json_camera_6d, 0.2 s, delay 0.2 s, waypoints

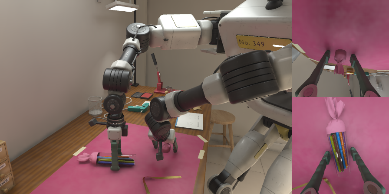R -117 251 859, -3 94 34, 2 -34 94, 72. L 88 219 953, 19 52 83, -95 -13 29, 72. Camera 1296, 2 -94 -34
{"right": {"position": [-0.117, 0.251, 0.859], "rotation": [-0.999, -0.031, 0.011, 0.021, -0.336, 0.942], "gripper": 0.072}, "left": {"position": [0.088, 0.219, 0.953], "rotation": [-0.256, 0.845, -0.470, -0.949, -0.126, 0.290], "gripper": 0.072}}

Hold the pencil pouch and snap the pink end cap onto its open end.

{"right": {"position": [-0.117, 0.251, 0.860], "rotation": [-0.999, -0.031, 0.011, 0.021, -0.336, 0.942], "gripper": 0.031}, "left": {"position": [0.088, 0.218, 0.953], "rotation": [-0.253, 0.846, -0.470, -0.950, -0.125, 0.287], "gripper": 0.032}}
